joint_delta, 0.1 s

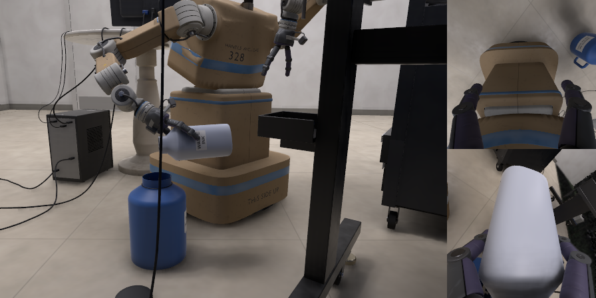R joints -39 35 43 112 -44 22 74, 294 -422 360, 72 47 -52, 69 -44 57, 87, tips 0 -54 146, 0 50 146. L joints 145 -11 -91 97 -72 42 -66, 295 -20 567, -22 0 -97, 0 -100 0, 126, tips 0 75 146, 0 -74 147. Torso joints 27. Camera 968 -1010 547, -67 71 -22, 73 69 2

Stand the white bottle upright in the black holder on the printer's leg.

R485537532533498452480485t500533496i500453489 L500500500501500500500500
